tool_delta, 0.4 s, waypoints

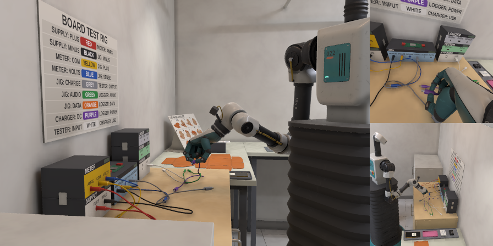R 30 230 1066, -24 91 -34, -81 0 59, 1, tips 17 34 107, 19 55 109, 7 45 63, -10 43 57, -22 42 51. Base. Camera 1198, 0 8 100, 100 1 0

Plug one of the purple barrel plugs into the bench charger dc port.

R509500420488488531499t501511495i501491494m500500499r500500499l501500500 B500500500
